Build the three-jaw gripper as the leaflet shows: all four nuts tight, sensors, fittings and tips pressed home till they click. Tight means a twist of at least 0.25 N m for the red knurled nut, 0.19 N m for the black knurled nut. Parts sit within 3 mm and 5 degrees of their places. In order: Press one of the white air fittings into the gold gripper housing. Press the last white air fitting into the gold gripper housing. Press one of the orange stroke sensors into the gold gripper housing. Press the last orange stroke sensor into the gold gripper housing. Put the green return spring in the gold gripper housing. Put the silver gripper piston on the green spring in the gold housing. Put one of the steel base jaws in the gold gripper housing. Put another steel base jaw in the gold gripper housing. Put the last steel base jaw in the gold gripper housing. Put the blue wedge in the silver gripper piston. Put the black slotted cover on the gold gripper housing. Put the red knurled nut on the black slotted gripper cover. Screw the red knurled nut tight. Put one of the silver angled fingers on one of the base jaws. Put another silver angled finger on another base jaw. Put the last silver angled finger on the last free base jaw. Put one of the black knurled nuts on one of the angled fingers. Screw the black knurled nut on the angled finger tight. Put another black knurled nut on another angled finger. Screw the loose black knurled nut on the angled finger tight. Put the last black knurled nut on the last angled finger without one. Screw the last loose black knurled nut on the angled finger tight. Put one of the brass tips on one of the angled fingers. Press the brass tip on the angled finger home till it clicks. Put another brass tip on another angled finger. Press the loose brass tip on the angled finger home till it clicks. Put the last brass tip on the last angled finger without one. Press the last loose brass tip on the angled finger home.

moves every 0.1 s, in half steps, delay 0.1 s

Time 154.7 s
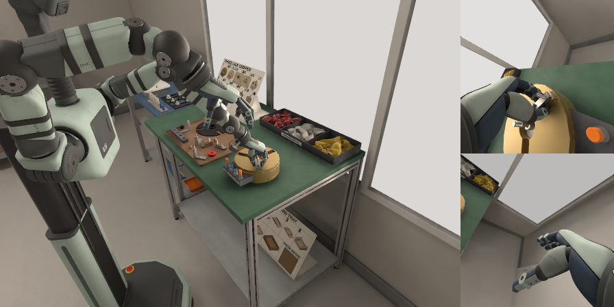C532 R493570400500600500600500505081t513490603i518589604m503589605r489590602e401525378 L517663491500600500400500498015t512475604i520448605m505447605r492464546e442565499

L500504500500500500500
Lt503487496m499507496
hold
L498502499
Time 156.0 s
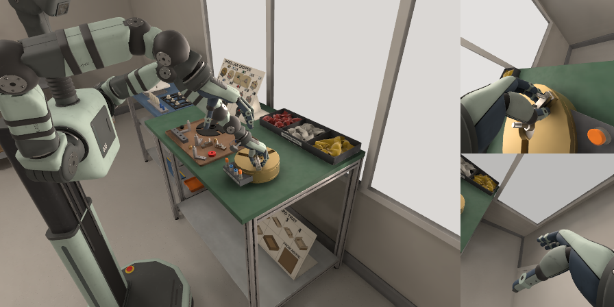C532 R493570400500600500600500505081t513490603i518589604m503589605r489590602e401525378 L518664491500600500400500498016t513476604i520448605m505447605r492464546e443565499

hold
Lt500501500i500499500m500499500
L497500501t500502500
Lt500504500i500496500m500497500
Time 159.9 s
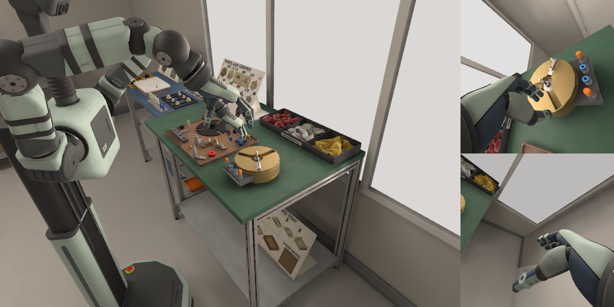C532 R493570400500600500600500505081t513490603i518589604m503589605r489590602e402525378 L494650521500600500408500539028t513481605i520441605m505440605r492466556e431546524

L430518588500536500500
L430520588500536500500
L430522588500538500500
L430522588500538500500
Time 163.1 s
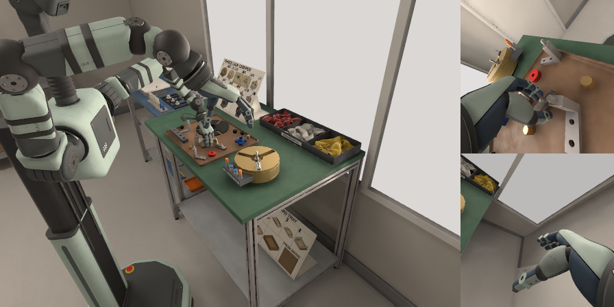C532 R493570401500600500600500505081t513490603i518589604m503589605r489590602e402525378 L458680565499600501451499587032t512483605i520439605m505438605r492466556e424576563

hold
L497500497
hold
Lt500497500i500501500m500502500
Lt500494500i500504500m500505500
Lt500494500
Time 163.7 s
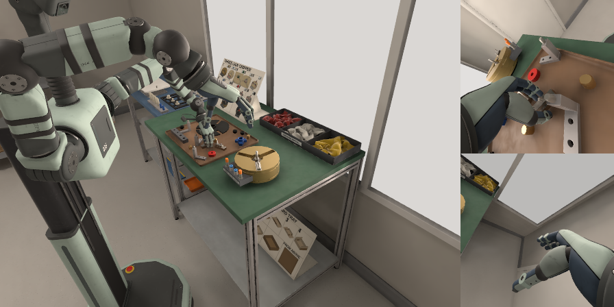C532 R493570401500600500600500505081t513490603i518589604m503589605r489590602e402525378 L458681565499600501451499587030t512482605i520439605m505439605r492466555e424577563

Lt500494500i500504500m500505500
Lt500495500i500504500m500505500
Lt500500499i500504500m500505500
Lt500501499i500504500m500505500
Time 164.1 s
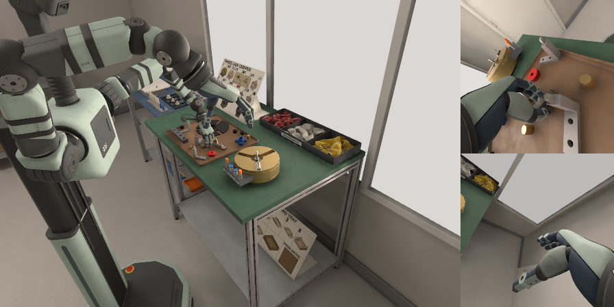C532 R493570401500600500600500505081t513490603i518589604m503589605r489590602e402525378 L458681565499600501451499587018t513476605i520445605m505446605r492466555e424577563

Li500504500m500500499
Li500504500m500500499
Lt500498500i500501500m500502499
Lt501492499i499503499m500505499r500500499
Lt501487497i499505498m500508498r500500498
Lt501486496i499506497
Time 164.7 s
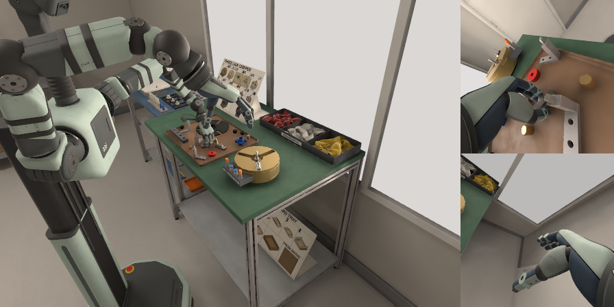C532 R493570401500600500600500505081t513490603i518589604m503589605r489590602e402525378 L458681565499600501451499587016t513476604i520447605m505448605r492466554e424577563

L498498499t501491498i500504499m500505499r500500498
L498496499m500505498r500500498
L498494499r500500498
L499490497r500500498
L499484497
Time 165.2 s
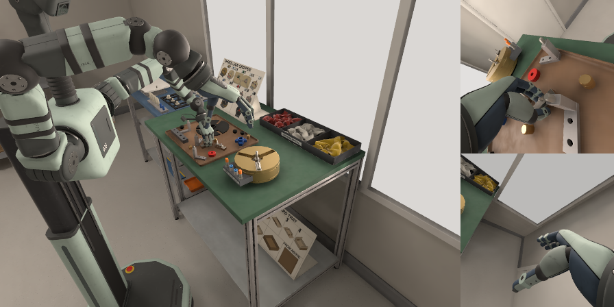C532 R493570401500600500600500505081t513490603i518589604m503589605r489590602e402525378 L458681565499600501451499587016t513476604i520447605m506448605r492466552e424577563

L499476497m499505498r500500498
L497470497
L499458496
L501448490t500489497m500506498r500499498
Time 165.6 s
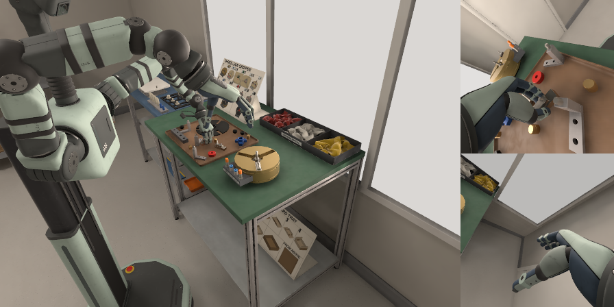C532 R493570401500600500600500505081t513490603i518589604m503589605r489590602e402525378 L458674565499600501451499587016t513476604i520447605m505448605r492466550e423571562

L508434477t500488496i499505498m500507497
L513424462500498500500t500487496
L522420440t501486496i499507498m499509497r500499499
L529424421500498500500
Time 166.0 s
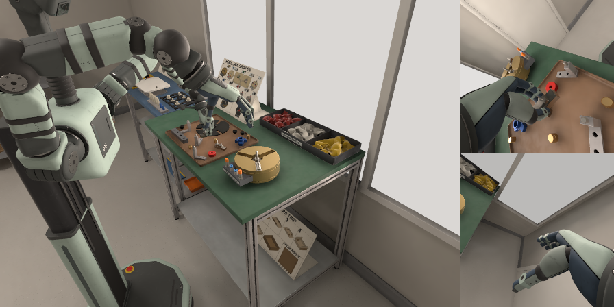C532 R493570401500600500600500505081t513490603i518589604m503589605r489590602e402525378 L461661559500600501450499587015t513476604i520448605m506448605r492465548e422561558

L531436420
L528448429500498500500
L522466440
L516482453
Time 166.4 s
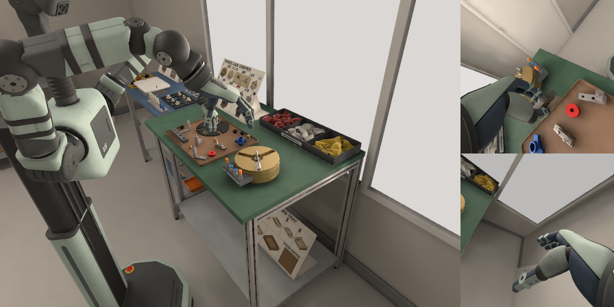C532 R493570400500600500600500505081t513490603i518589604m503589605r489590602e402525378 L468649543500600501449499586015t513476604i520448605m505449606r492464547e423549546

L510498472498500499500
L504508487
hold
hold
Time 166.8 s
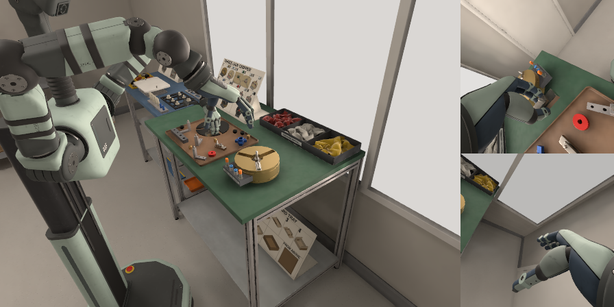C532 R493570400500600500600500505081t513490603i518589604m503589605r489590602e402525378 L471649538500600500449500586015t513476604i520448605m505449606r492464547e425547542

hold
hold
B502498500
L498498499 B508492500
B517483500
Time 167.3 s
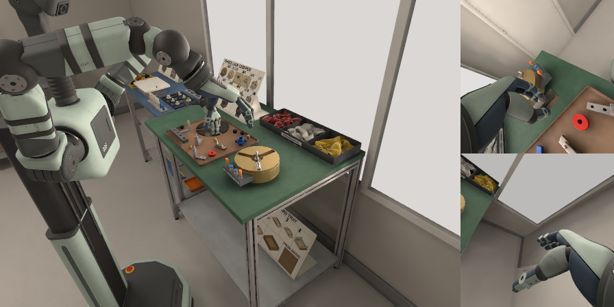C532 R493570400500600500600500505081t513490603i518589604m503589605r489590602e402525377 L471649538500600500449500586015t513476604i520448605m505449606r492464547e425548542

B526474500
B533466499
L505498491502500501500 B538461499
Lt500485496i499505499m500509496 B542457499
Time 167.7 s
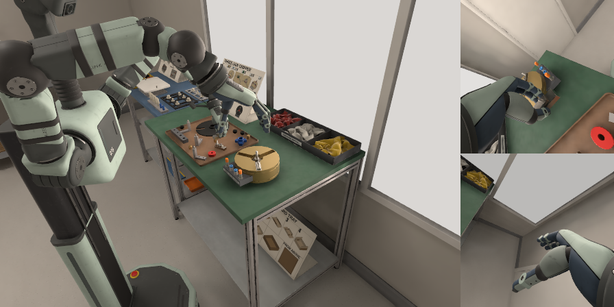C532 R504570391500600500600500505081t513490603i518589604m503589605r489590602e413525367 L482649528500600500449500586015t513476604i520448605m505449606r492464547e437548532

B544455499
B543457500
B542458500
B538462499
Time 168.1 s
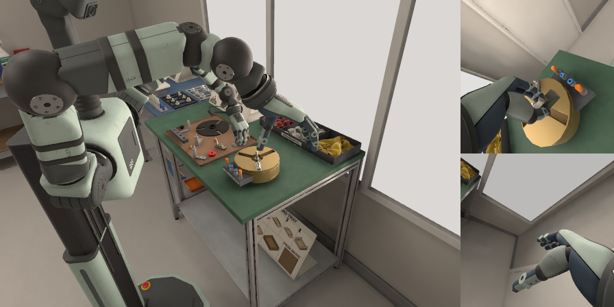C532 R527570369500600500600500505081t513490603i518589604m503589605r489590602e437525345 L504649507500600500449500586015t513476605i520448606m505449606r492464547e461548509

B532468499
B525474500
B516483500
B507493500
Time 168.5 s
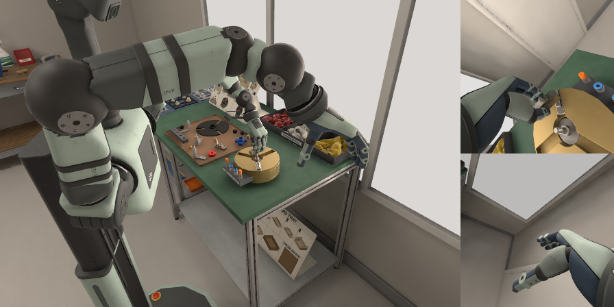C532 R540571357499600501600501505081t513490603i518589604m503589605r489590602e447525335 L518649495500600501449499586015t513476605i520448606m505449606r492464547e471547500

hold
hold
hold
hold
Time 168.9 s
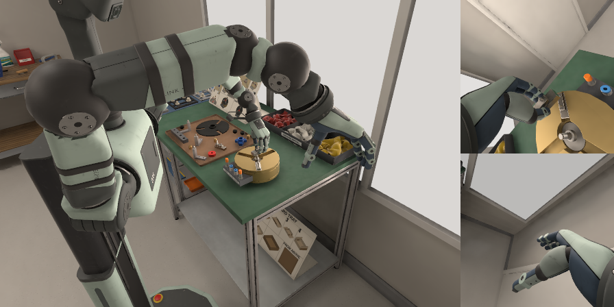C532 R540569357500600500600500505081t513490603i518589604m503589605r489590602e449525334 L518649494500600500449500586015t513476605i520448606m505449606r492464547e473548498

hold
hold
hold
hold
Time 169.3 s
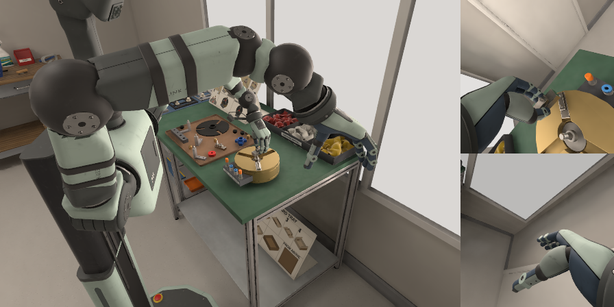C532 R542571356500600500600500505081t513490603i518589604m503589605r489590602e449525334 L519649494500600500449499586015t513476605i520448606m505449606r492464547e473548498

hold
L499490502
L504484508
L513482523
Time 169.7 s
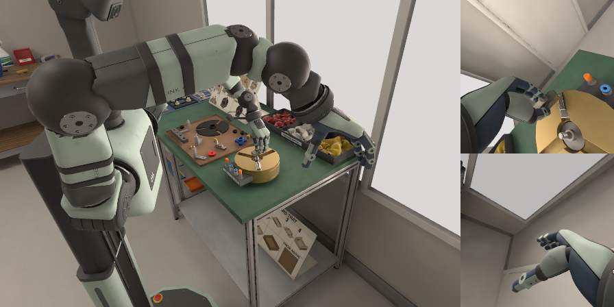C532 R541570356500600500600500505081t513490603i518589604m503589605r489590602e449525334 L519649494500600500449500586015t513476605i520448606m505449606r492464547e473547498

L520486540
L531502559500498500500
L537518571
L533536566
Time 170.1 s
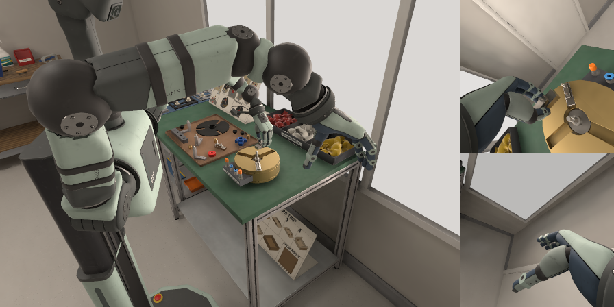C532 R541570356500600500600500505081t513490603i518589604m503589605r489590602e449525334 L524647503500600500449500586015t513476605i520448606m505449606r492464547e472551504

L525546551
L516548528
L507542511
L499530502
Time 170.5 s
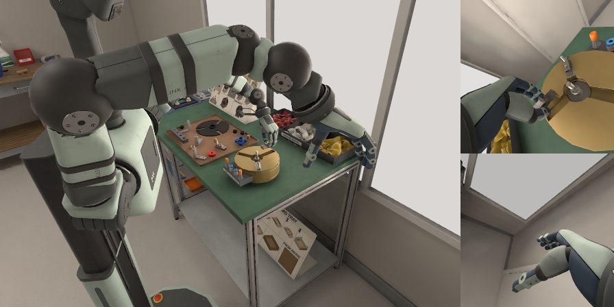C532 R541570357500600500600500505081t513490603i518589604m503589605r489590602e449525334 L530657514499600500449500586015t513476605i520448606m505449606r492464547e475565512

L498518499
hold
hold
hold
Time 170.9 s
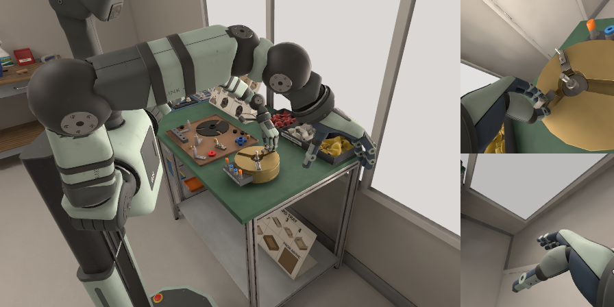C532 R541570356500600500600500505081t513490603i518589604m503589605r489590602e449525334 L530662515500600500449500586015t513476605i520448606m505449606r492464547e476570513

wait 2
L497496495
hold
Lt499485496m499510495
hold
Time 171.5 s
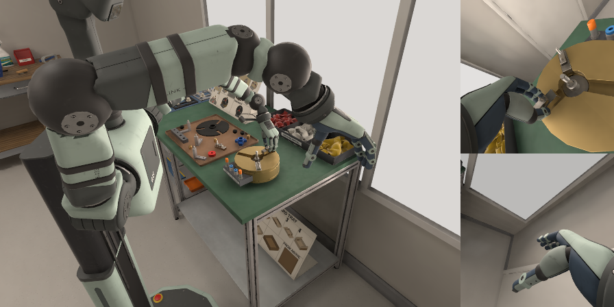C532 R541570356500600500600500505081t513490603i518589604m503589605r489590602e449525334 L530662515500600500449499586015t513476605i520448606m505449606r492464547e476570513

hold
L497498497496500499500
L495500496491502495500
L494502498486502491500
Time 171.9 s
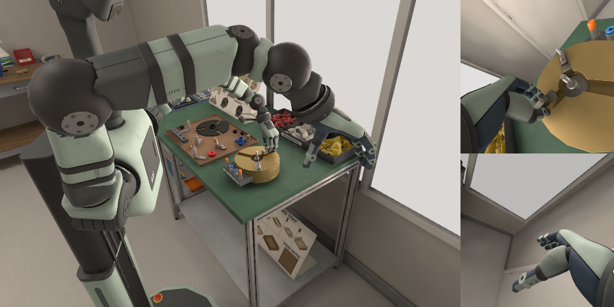C532 R541570356500600500600500505081t513490603i518589604m503589605r489590602e449525334 L530662514500600499449501586015t512476605i520448606m504449605r492464547e476570513

L494500500486504491500
L494502500489504494500
L498502499
L496504499
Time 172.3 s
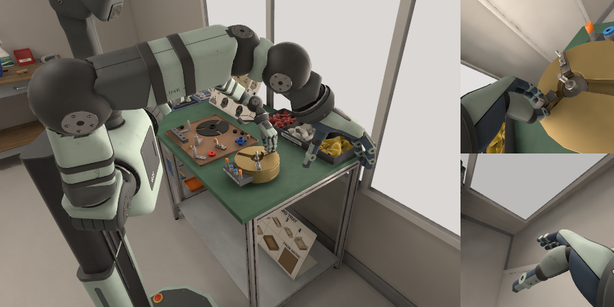C532 R541570356500600500600500505081t513490603i518589604m503589605r489590602e449525334 L530663514505599490451511586015t512476605i520448606m504449605r492464547e473575518

hold
L496500501502500501500
L495498503506500502500
L495498503509500505500
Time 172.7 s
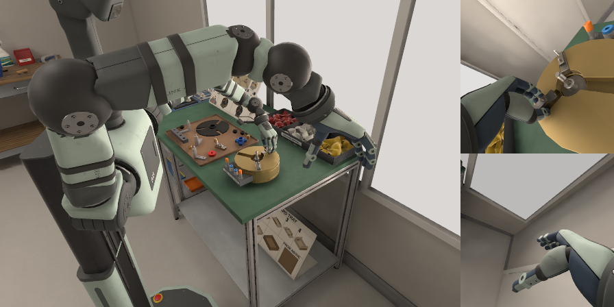C532 R541570356500600500600500505081t513490603i518589604m503589605r489590602e449525334 L530664515505599490451511587015t512476605i520448606m504449605r492464547e473576518

L496500499510500508500
L496500499510498508500
L498500499511498506500
L499500497509500503500
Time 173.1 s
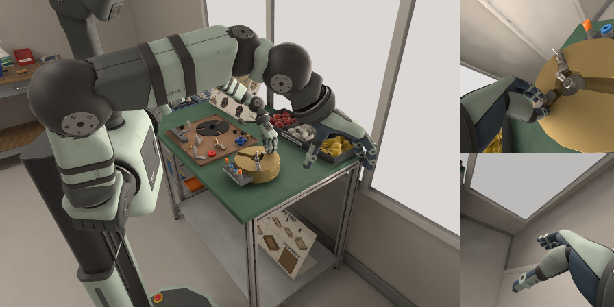C532 R541570356500600500600500505081t513490603i518589604m503589605r489590602e449525334 L530664514501600497451503587015t512475605i520447606m504448605r492464547e476573514

hold
L498500499
L500500500
L500500500
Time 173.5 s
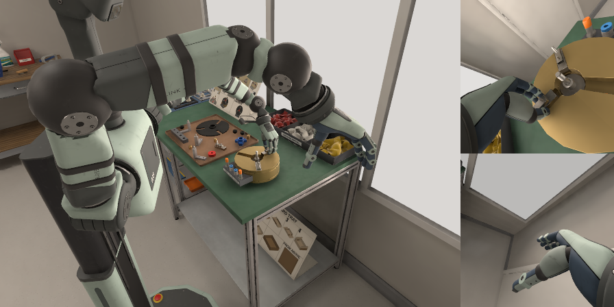C532 R541570356500600500600500505081t513490603i518589604m503589605r489590602e449525334 L530664514500600500451500587015t512475605i520447606m504448605r492464547e476572513

hold
hold
L498498499
hold
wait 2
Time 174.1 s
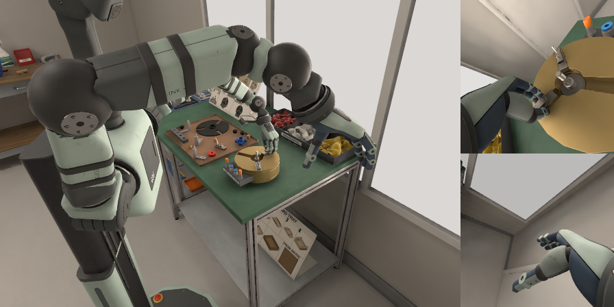C532 R541570356500600500600500505081t513490603i518589604m503589605r489590602e449525334 L530664514499600500451500587015t512476605i520447606m504448605r492464547e477572513

Lt500491498i500503499m500507497
Lt500499500i500501500m500501500
Lt500501500i500499500m500499500
hold
Lt500501500i500499500m500499500
Li500499500m500499500
